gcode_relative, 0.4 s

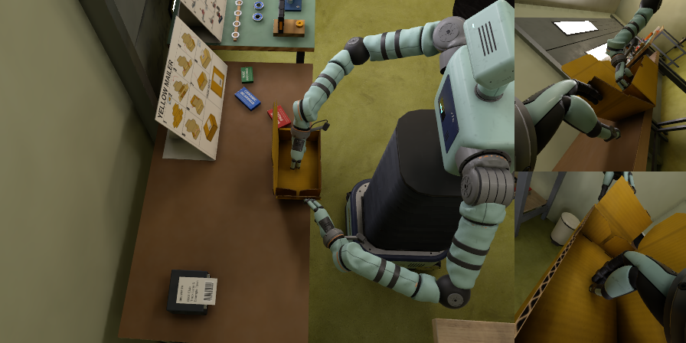R 508 23 836, 2 7 -100, 27 96 7, 4, tips 13 31 104, 18 48 105, 4 47 105. L 462 218 900, 36 -53 -77, -42 64 -64, 59, tips 13 -3 105, 17 -74 105, 3 -76 105. Base. Camera 564 685 2183, 6 -42 -90, -100 -4 -4

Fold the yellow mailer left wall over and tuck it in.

T1 G91 G1 X0.0 Y0.0 Z0.0 A0.0 B0.0 C0.0 S12.8
T2 G91 G1 X12.6 Y-22.0 Z18.8 A7.5 B5.2 C-11.5 S60.2
T2 M100 (index) 0.9 -0.5 0.1
